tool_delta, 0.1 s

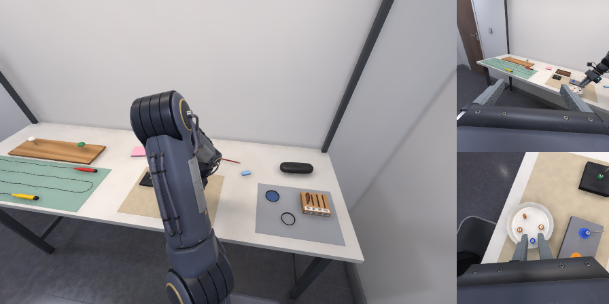R -168 645 464, -46 88 -12, -26 0 97, 19. L -411 405 -52, -33 13 94, 94 1 33, 110. Camera 1509, 0 66 75, 100 0 0

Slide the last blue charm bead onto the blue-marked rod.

R491497517503502494500 L500500500500500500500
